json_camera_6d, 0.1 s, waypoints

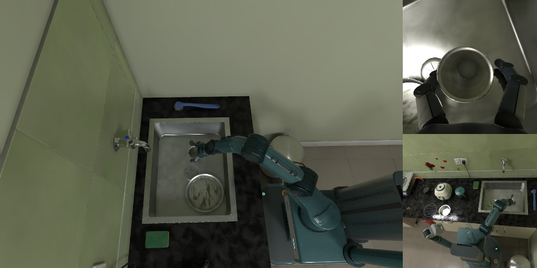R -35 103 1248, -48 20 86, 33 -86 38, 81, tips 0 -48 122, 10 47 123, -10 47 123. Camera 1256, 1 -40 -92
{"arm": {"position": [-0.035, 0.103, 1.248], "rotation": [-0.815, -0.464, -0.346, 0.331, -0.864, 0.380], "gripper": 0.081, "thumb": [0.000, -0.048, 0.122], "index": [0.010, 0.047, 0.123], "middle": [-0.010, 0.047, 0.123]}}

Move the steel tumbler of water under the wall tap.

{"arm": {"position": [-0.033, 0.105, 1.249], "rotation": [-0.773, -0.482, -0.412, 0.331, -0.861, 0.387], "gripper": 0.082, "thumb": [0.000, -0.049, 0.123], "index": [0.010, 0.048, 0.123], "middle": [-0.010, 0.047, 0.123]}}
